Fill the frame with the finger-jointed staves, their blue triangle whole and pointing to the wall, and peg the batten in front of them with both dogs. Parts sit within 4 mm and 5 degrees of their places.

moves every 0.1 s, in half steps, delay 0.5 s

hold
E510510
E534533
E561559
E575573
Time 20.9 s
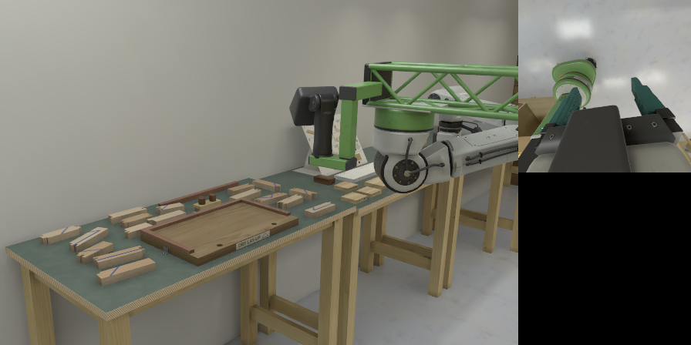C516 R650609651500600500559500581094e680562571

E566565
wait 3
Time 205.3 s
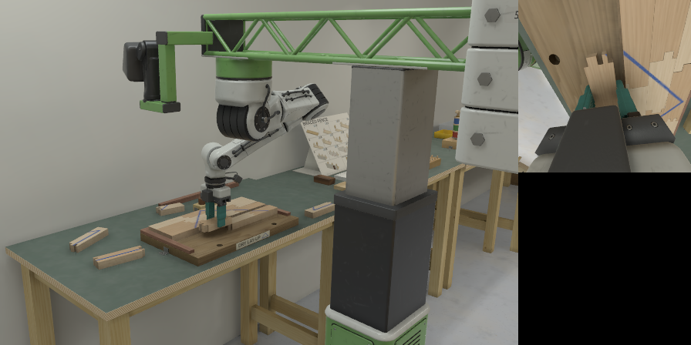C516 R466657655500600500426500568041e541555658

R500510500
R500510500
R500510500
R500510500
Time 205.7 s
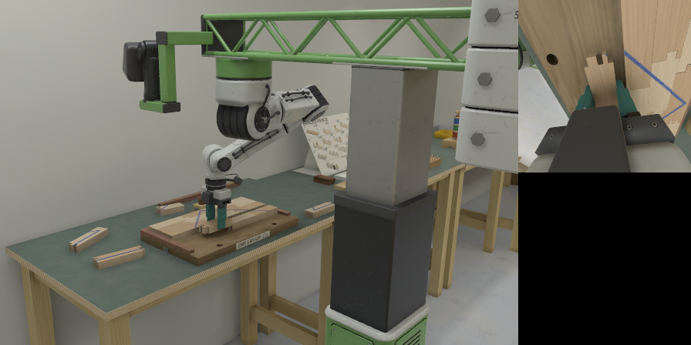C516 R467658655500600500426500568041e541556658

R501510498500500500510
R501508498500500500506
hold
hold
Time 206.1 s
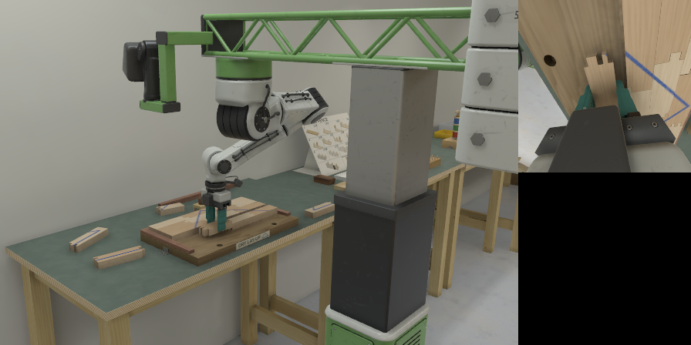C516 R467660655500600500426500568041e541558658

hold
hold
R500478500
R499456502
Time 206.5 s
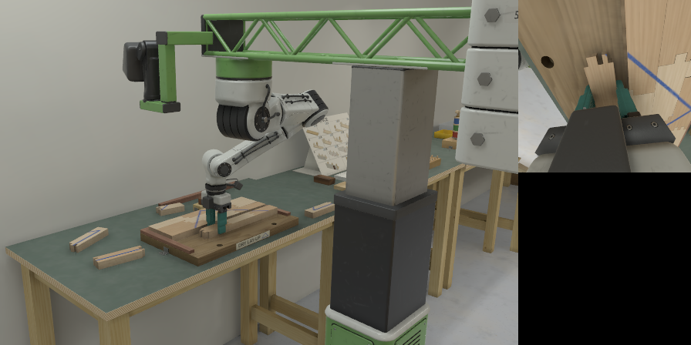C516 R467662655500600500426500568047e541560658

R494446510e495446504
R484450523500506500509e482452508
R471462539500526500500e477472512
R463476552500548500500
R459488559500564500500
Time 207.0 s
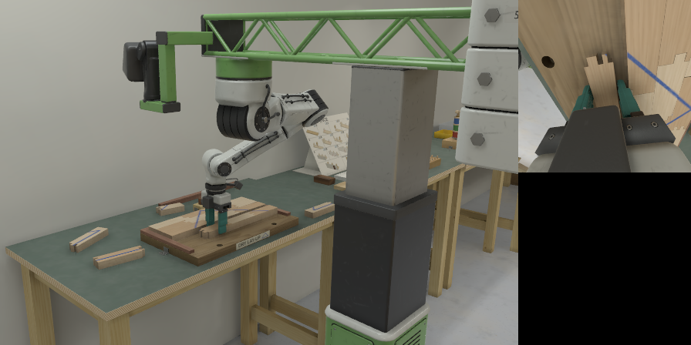C516 R467659655500600500426500568047e541556658

R458494561500574500500
R460498558500578500500e469522517
R462500554500578500500e467520518
R463500552500578500500
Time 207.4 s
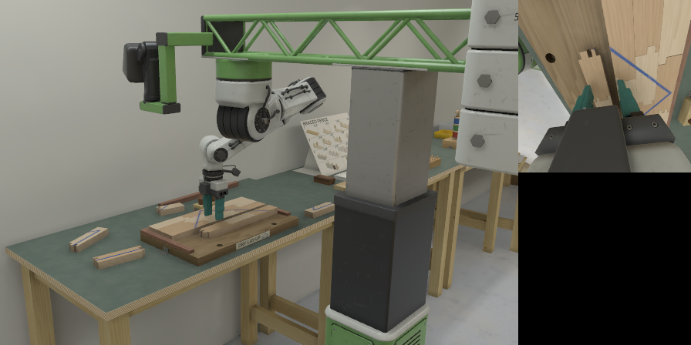C516 R462650661500600500436500577047e537550661

R464498551500578500500
R467498548500578500500
R468500546500578500500e468518511
R467500545500578500500
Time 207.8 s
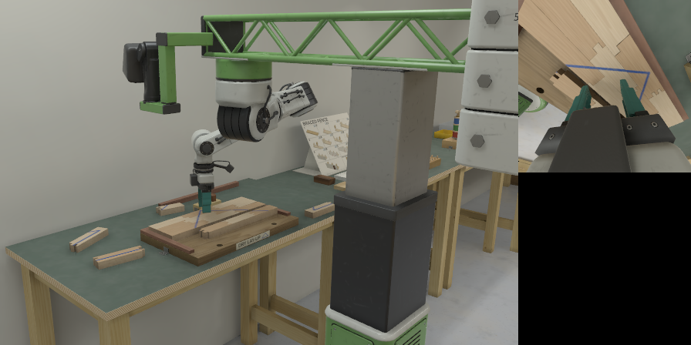C516 R454649674500600500485500599056e530554664

R466500547502578501500
R467500545502578501500
R468498546500578500500e463516508
R468498546500578500500e457510510
